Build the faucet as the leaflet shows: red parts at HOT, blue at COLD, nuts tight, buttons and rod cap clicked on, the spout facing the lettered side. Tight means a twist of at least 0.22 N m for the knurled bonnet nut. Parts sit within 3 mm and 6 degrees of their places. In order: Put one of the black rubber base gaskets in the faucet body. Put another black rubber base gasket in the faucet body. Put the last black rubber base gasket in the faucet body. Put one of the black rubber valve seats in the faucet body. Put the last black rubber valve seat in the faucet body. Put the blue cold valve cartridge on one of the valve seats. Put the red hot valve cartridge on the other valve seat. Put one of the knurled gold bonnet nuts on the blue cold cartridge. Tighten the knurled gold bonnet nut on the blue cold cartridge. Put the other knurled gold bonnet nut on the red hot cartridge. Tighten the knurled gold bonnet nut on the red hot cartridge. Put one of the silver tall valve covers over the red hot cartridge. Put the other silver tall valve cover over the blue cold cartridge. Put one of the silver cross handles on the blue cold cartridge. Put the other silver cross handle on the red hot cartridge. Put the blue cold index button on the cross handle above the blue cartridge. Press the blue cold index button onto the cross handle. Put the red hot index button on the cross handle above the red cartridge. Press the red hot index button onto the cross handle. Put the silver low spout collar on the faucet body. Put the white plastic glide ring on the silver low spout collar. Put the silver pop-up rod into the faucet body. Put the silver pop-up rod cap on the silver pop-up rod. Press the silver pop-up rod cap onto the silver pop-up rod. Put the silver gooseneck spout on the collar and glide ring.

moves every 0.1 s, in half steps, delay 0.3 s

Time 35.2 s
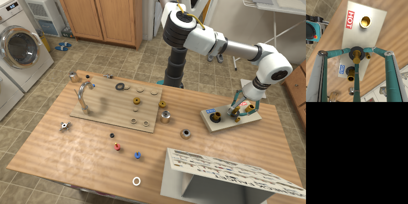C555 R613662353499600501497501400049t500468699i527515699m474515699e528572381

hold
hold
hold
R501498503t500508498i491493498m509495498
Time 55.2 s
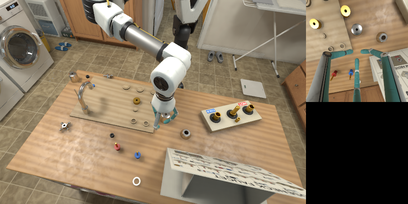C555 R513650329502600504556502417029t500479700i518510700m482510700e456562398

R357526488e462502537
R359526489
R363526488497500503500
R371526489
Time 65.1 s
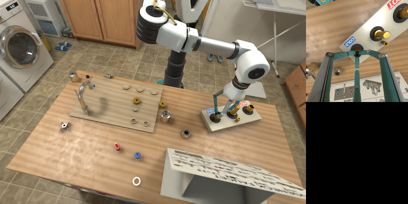C555 R589656347500600499556499417015t500487699i512508699m488507699e504568380

Rt500501500i499500500m500500501
Rt500499500i501501500m499501500
Rt500498500i501501500m498501500
Rt500498500i502501500m498501500
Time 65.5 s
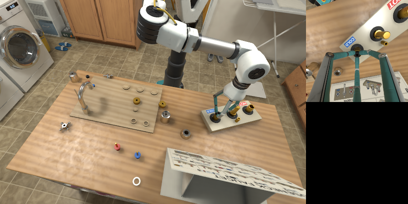C555 R589656347500600499556499417015t500487699i512508699m488507699e504568380

Rt500497500i502501500m497501500
Rt500494500i505502500m493504501
Rt500495500m492504501
Ri503501500m495502500
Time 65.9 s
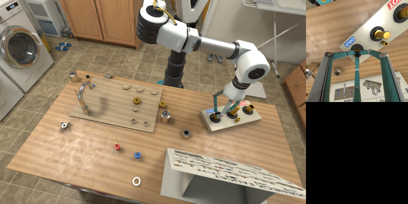C555 R589656347500600499556499417019t500484699i514509700m487508699e504568380

Rm499500500
Rm501499500
R501494503
hold
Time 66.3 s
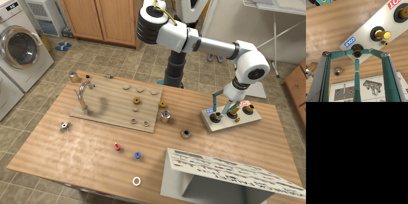C555 R589656347500600499556499417031t500479700i519511700m480511700e504568380

R501494503
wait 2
R502500501t500505500i496497500m505497500
hold
R502502501t500505500i495497500m505497500
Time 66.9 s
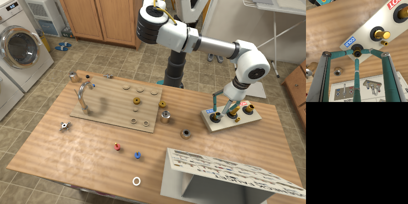C555 R589656347500600499556499417030t500479700i519511700m481511700e504568380

R502500501t500503499i496498499m504498499
Rt500507498i491495497m509495497
Rm508496497
Rm508496497
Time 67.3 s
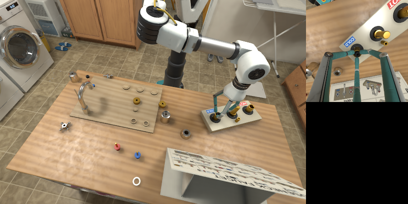C555 R589656347500600499556499417020t500484700i514508700m486508700e504568380

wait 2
Rm507496498
Rt500501500i497498499m503499499
Rt500496501i501501500m498501500
Rt500495500i503502500m496502500
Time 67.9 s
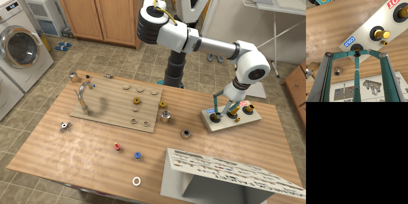C555 R589656347500600499556499417017t500486699i514508699m487507699e504568380

Rt500494500m496503500
hold
R501494503t500499500m499501500
R503488503
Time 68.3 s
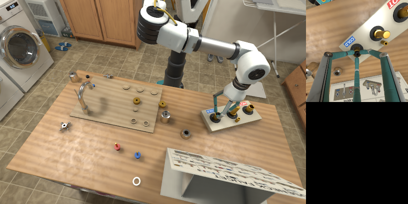C555 R589656347500600499556499417022t500482699i515509699m485508699e504568380

R504482501t500501500
R506476500
R506476500
hold
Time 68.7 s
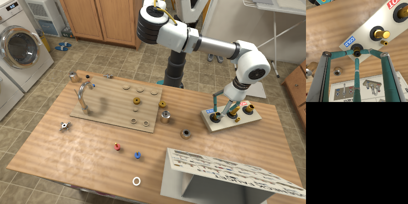C555 R589656347500600499556499417026t500480699i517509699m483510699e504568380

hold
hold
hold
Rt500501500i498499500m502499500
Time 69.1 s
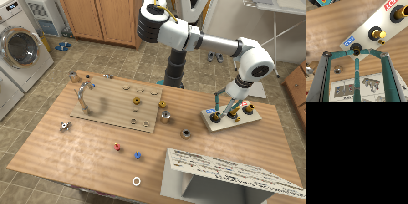C555 R590653346500600499556499417026t500481699i517509699m483510699e504567380

Rt500504500i496498500m504498500
hold
Rt500504500i496498500m504498500
Rt500504500i496498500m503498500
Ri496498500m503498500
Rt500504500i496498500m503498500
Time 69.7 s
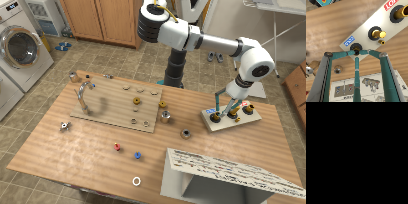C555 R590653346500600499556499417018t500485699i513508699m487508699e505567380

Rt500504500i496498500m503498500
Ri496498500m503498500
Rt500504500i496498500m504498500
Rt500504500i496498500m504498500
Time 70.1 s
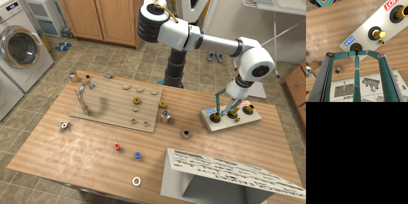C555 R590653346500600499556499417008t500489699i508505699m491506699e505567380

Ri497498500m504498500
Rt500504500i497498500m504497500
R501502503t500503499i495497498m504497498
R501506503t500508497i488493495m511494495
R501508503t500514494i480488491m519489491
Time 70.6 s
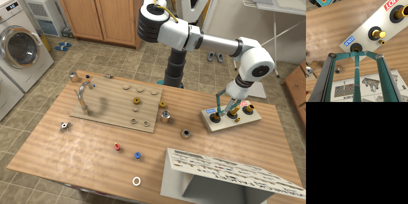C555 R590653346500600499556499417000t500494699i505503700m494504700e505567380

R501506503t500517493i477487489m522487490
R499506504m521488489
R499506504
R499506504
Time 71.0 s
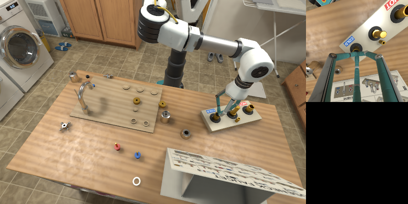C555 R590654346500600499556499417000t500495699i504502700m495502699e505567380

R499504504
hold
hold
R501492503
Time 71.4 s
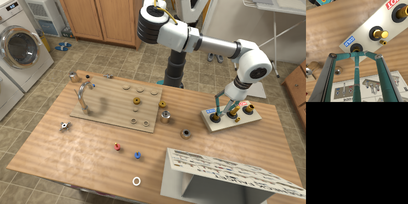C555 R589655346500600499556499417000t500495699i504502700m496502699e504568380

R501486503
R501476503
R501474503
R501478503
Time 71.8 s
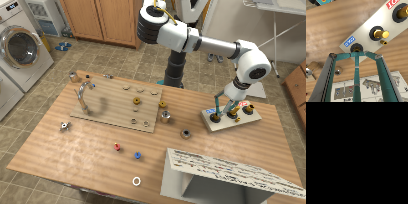C555 R589655347500600499556499417000t500495699i504502700m496502699e504568380

hold
hold
hold
hold
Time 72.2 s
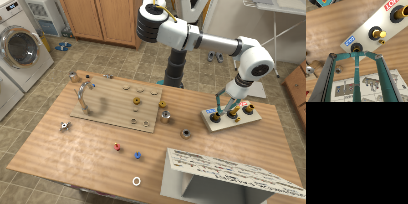C555 R589652347501600499556499417000t500495699i504502700m496502699e504567380

R482490513t500513494i481489490m518490491
R460486521t500501498i495496495m505497496
R422488534t500488501i509505499m491505500e416488513
R393494545t500484501i515508500m486508500
R375502553
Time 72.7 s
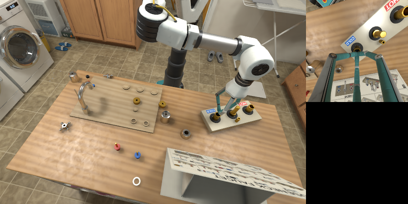C555 R588651347500600499556499417000t500495698i504503700m496502699e503566380

R366506558i508505501
R366508560
R366506560
R366506560e374496567
